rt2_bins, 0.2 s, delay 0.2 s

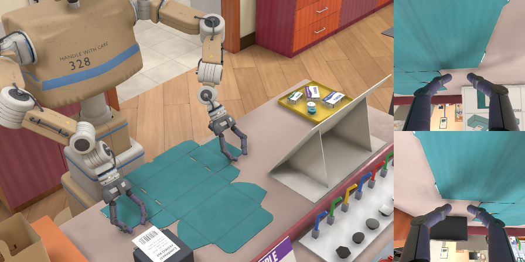R 596 -234 820, 63 0 -78, -1 100 0, 29, tips 0 -23 146, 0 23 147. L 592 213 820, 63 1 -78, -1 100 0, 29, tips 0 23 146, 0 -22 147. Base. Camera 1440 -684 1846, -61 52 -60, 67 74 -5

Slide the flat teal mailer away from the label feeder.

0 128 128 125 128 128 128 194 128 128 128 128 128 128 128 128 125 128 128 128 196 128 128 128 128 128 128 128 128 128
